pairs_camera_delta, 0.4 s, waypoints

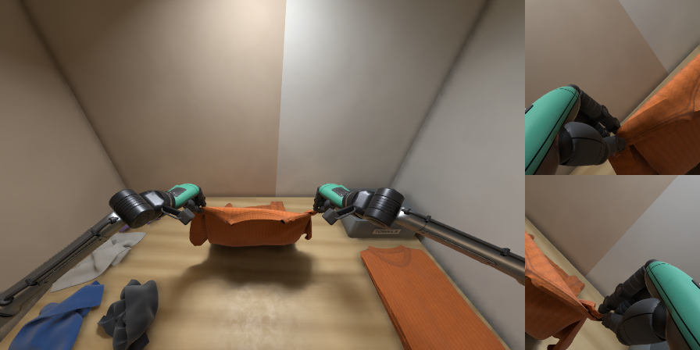R 181 109 558, -9 62 78, -29 -77 57, 0, tips 14 44 123, 23 53 126, 5 41 122, -12 47 122, -28 49 109. L -201 108 559, 8 61 79, -27 77 -58, 0, tips 17 -43 125, 22 -57 127, 4 -46 125, -12 -47 121, -28 -49 109. Base. Head 0 34. Camera 727, 0 -82 -57

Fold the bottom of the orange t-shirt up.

R: position x=+0 y=+19 z=-3 rotation rx=-1.7 ry=-0.1 rz=-0.7 grip=+1 thumb thumb_x=+8 thumb_y=+38 thumb_z=-25 index index_x=-6 index_y=-29 index_z=-15 middle middle_x=+1 middle_y=-7 middle_z=-4 ring ring_x=+0 ring_y=+0 ring_z=+0 little little_x=+0 little_y=+0 little_z=+0 | L: position x=+1 y=+20 z=-3 rotation rx=-1.9 ry=+0.5 rz=+0.7 thumb thumb_x=+5 thumb_y=-43 thumb_z=-28 index index_x=-3 index_y=+29 index_z=-14 middle middle_x=+2 middle_y=+11 middle_z=-7 ring ring_x=+0 ring_y=-1 ring_z=+0 little little_x=+0 little_y=-1 little_z=+0 | base forward=+0 left=+0 turn_left=+0.0
